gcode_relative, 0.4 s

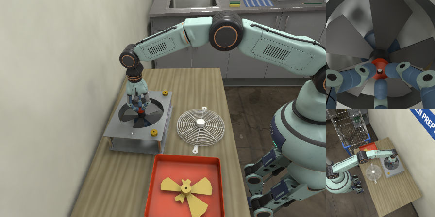R 667 -70 932, 1 0 -100, 94 -34 1, 14, tips 0 -15 147, 13 8 147, -13 8 146. Base. Camera 449 660 1563, 11 -75 -65, -99 -9 -7

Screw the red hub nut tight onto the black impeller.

G91 G1 X-0.3 Y-0.1 Z0.1 A-0.4 B0.2 C-47.6 S15.9
M100 (middle) -1.1 -1.2 0.5
